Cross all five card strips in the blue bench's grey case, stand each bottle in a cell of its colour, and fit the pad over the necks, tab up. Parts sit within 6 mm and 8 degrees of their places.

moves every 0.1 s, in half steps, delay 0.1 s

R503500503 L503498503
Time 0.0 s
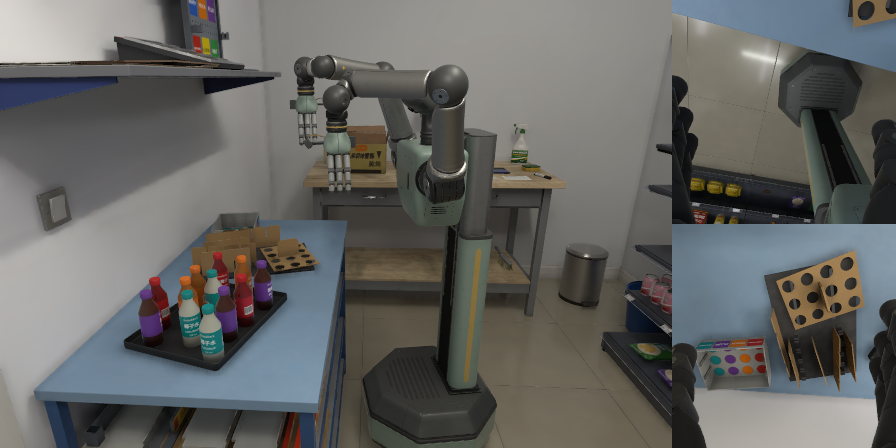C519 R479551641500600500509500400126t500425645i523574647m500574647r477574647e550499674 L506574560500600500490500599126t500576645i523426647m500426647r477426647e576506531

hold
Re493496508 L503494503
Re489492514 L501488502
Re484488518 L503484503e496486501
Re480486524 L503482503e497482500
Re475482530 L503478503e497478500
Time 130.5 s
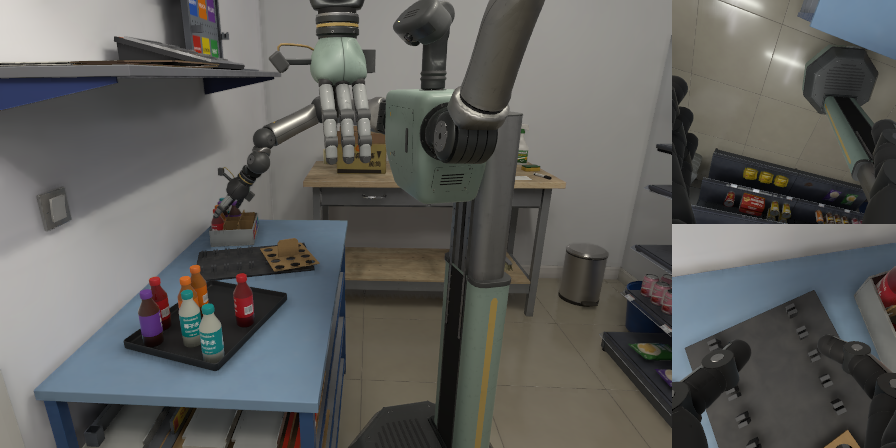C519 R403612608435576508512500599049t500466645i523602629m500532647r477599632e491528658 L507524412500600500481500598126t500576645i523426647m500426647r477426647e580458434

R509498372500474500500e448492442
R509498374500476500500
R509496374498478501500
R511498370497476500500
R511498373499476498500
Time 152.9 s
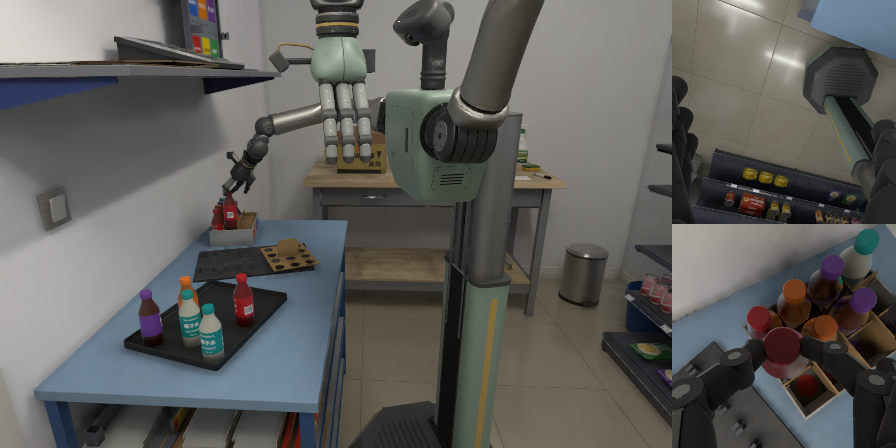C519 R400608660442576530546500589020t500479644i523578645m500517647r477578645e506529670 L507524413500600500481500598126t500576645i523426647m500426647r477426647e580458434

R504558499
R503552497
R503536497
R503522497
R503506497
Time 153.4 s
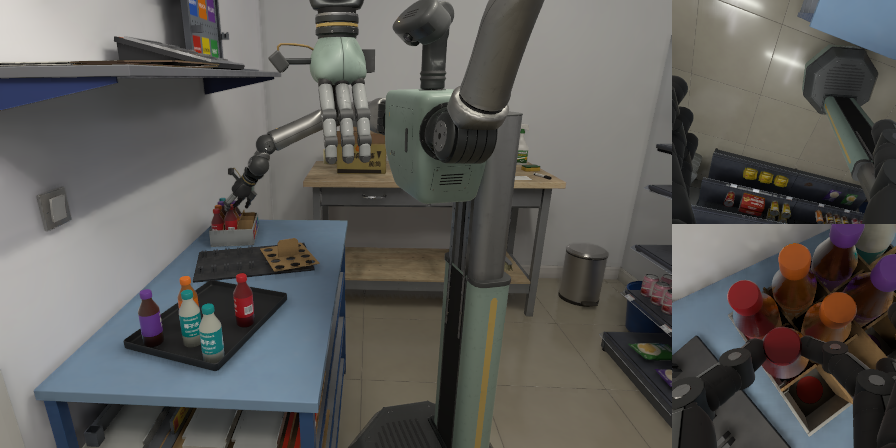C519 R400622660442576530546500589020t500479644i523578645m500517647r477578645e504533668 L507524413500600500481500598126t500576645i523426647m500426647r477426647e580458434

hold
hold
hold
R502496499t500512495m500481492
R502494499t500504499m500493498
Rt500499500m500501500
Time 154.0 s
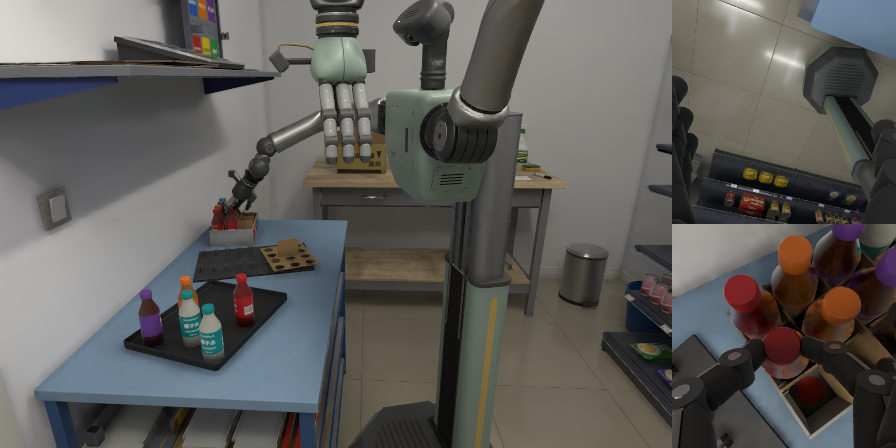C519 R400623660442576530546500589021t500479644i523578645m500517647r477578645e503533668 L507524413500600500481500598126t500576645i523426647m500426647r477426647e580458434

hold
Rt500499500m500501500
R504494499t500499500m500501500
R503476500t500497500m500503500
R502456499t500492500i500508496m500508500r500508496
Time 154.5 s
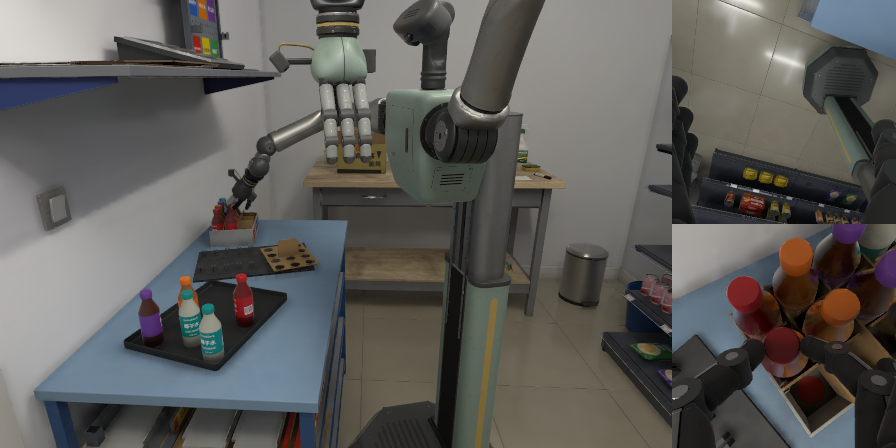C519 R400620660442576530546500589025t500477645i523578645m500520647r477578645e504532669 L507524412500600500481500598126t500576645i523426647m500426647r477426647e580458434

R503446487t500488500i500513493m500511500r500514492e500480500
R505450471500498500500t500489500i500518490m500511500r500514492
R505468439500490500500t500493500i500516490r500513491
R506488413502482499500t500497500i500511492r500511492
R506496390503478500500i500506494r500509493
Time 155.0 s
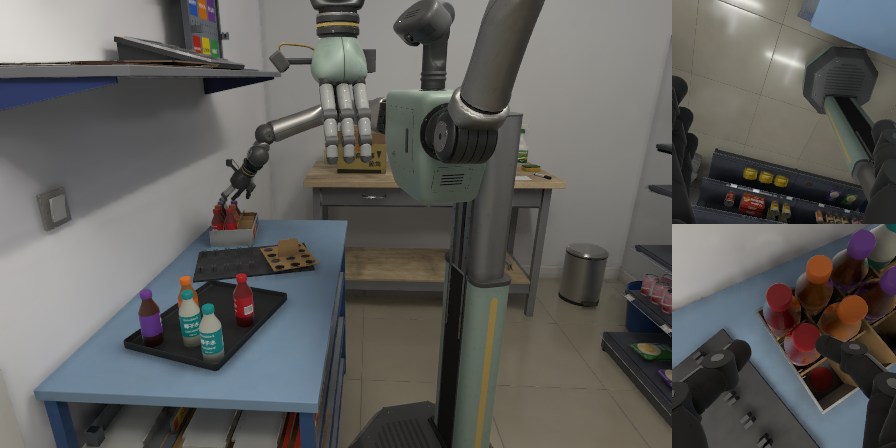C519 R401611647440576526539500592048t500466645i523599633m500532647r477595635e503529668 L507524413500600500481500598126t500576645i523426647m500426647r477426647e580458434

R506498374500476500500
R507500366500474500500i500504496r500504497e457494466
R508500367500474500500i500504496e455490460
R508498367498476501500i500504496
R508498370498476501500
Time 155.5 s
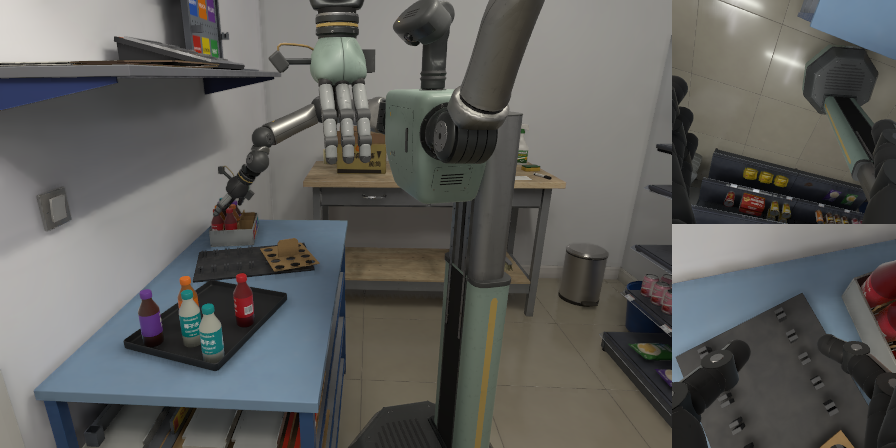C519 R402611611436576511517500598049t500466645i523598633m500532647r477602629e492528659 L507524412500600500481500598126t500576645i523426647m500426647r477426647e580458434

R507500368500474500500
R507500371499474498500
R507498371499476498500e450498435
R508498367500476500500i500504496e451498427
R507500368500474500500e454496424
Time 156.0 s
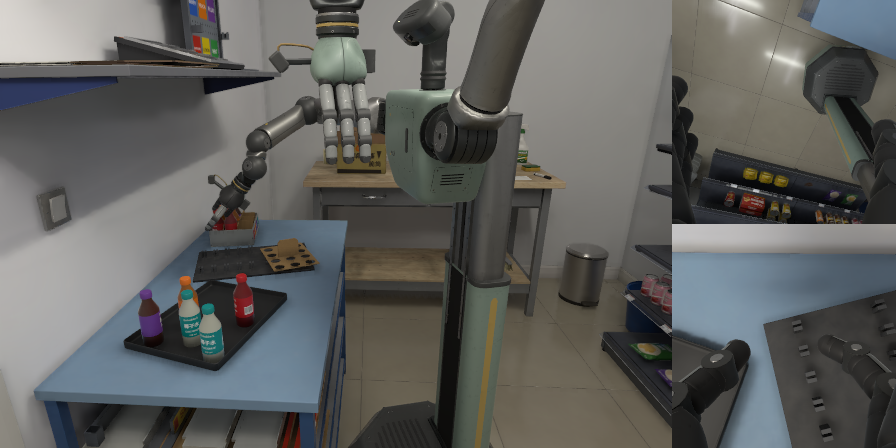C519 R404611574435576496493500600049t500466645i523597634m500532647r477602629e479528642 L507524412500600500481500598126t500576645i523426647m500426647r477426647e580458434

R508500373498476501500
R508498373498476501500
R508500370500474500500
R507498371500474500500i500504497
R506498374497476500500
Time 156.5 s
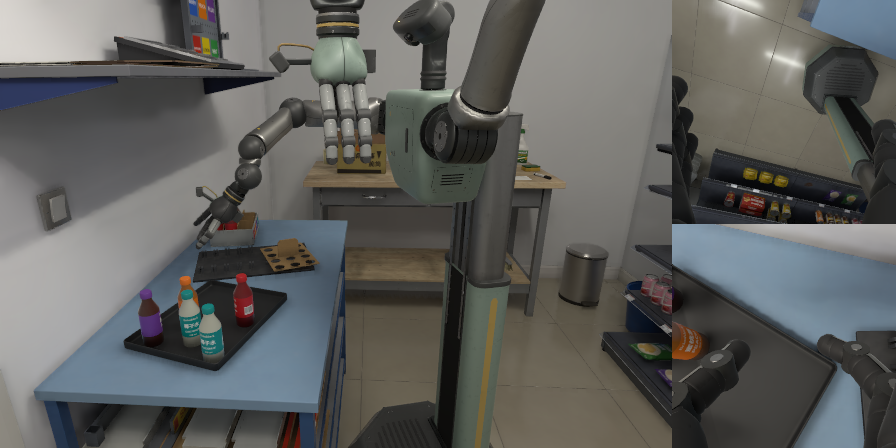C519 R405612538438576481470500595049t500466645i523597634m500532647r477602629e469528620 L507525412500600500481500598126t500576645i523426647m500426647r477426647e580458434

R507500378497476500500
R506500390500476500500i500504496
R505502411500484500500i500504497
R506504428
R505506449498498501500
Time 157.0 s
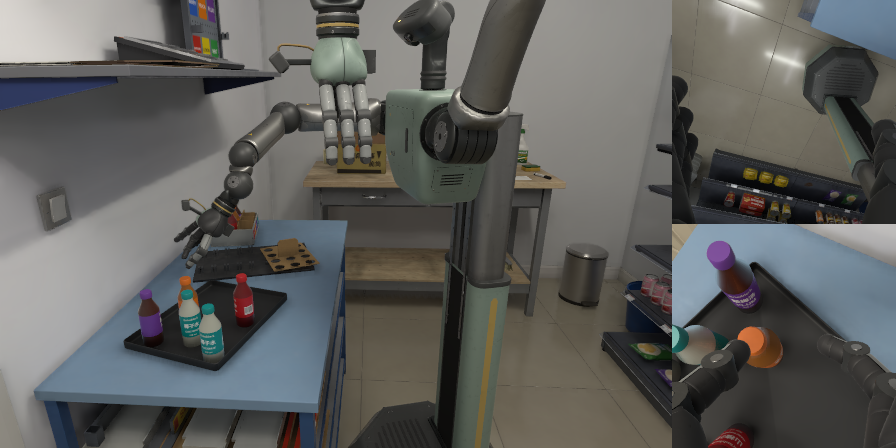C519 R407613509442576471455500589049t500466645i523601631m500532647r477602629e466531599 L507525412500600500481500598126t500576645i523426647m500426647r477426647e580458434

R503506469
R501504486
hold
hold
hold
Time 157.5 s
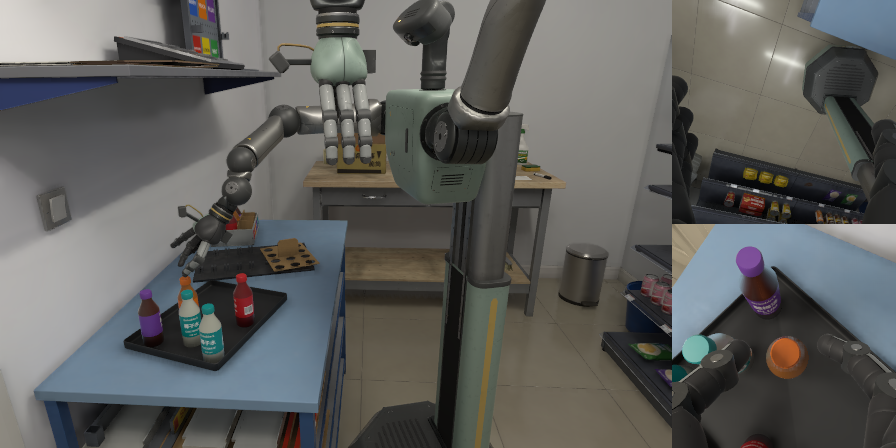C519 R407614504442576470454500589049t500466645i523603629m500532647r477602629e466532595 L507525412500600500481500598126t500576645i523426647m500426647r477426647e580458434

hold
hold
R503498503
R502498506
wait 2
R503498503
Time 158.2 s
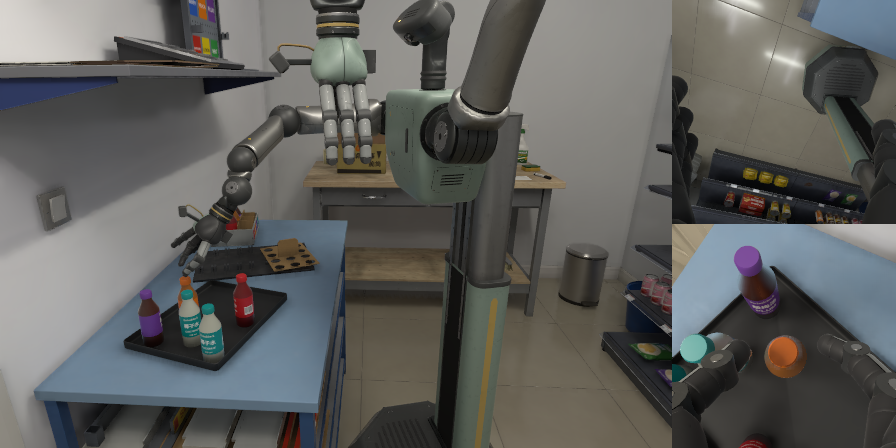C519 R407614505442576470454500589049t500466645i523603629m500532647r477602629e466532595 L507525412500600500481500598126t500576645i523426647m500426647r477426647e580458434

hold
R503506503t500503500m500496499
R503520500502500499500t500505500m500494499
R503532500
R503534500t500505500m500495500
R503528503t500505500m500496500
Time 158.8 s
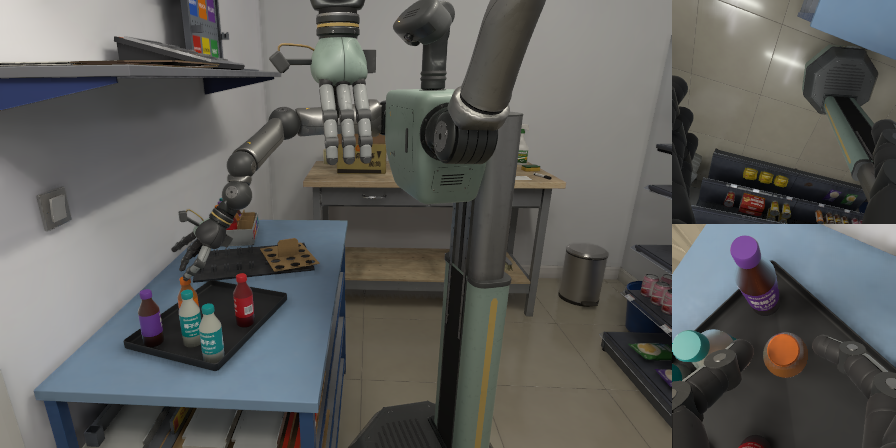C519 R407619504443577471454500589040t500469645i523603629m500527646r477602629e466535594 L507525412500600500481500598126t500576645i523426647m500426647r477426647e580458434

R503518503t500505500m500496500
R503510503t500505500m500496500
Rt500505500m500496500
Rt500505500m500496500
Rt500505500m500496500
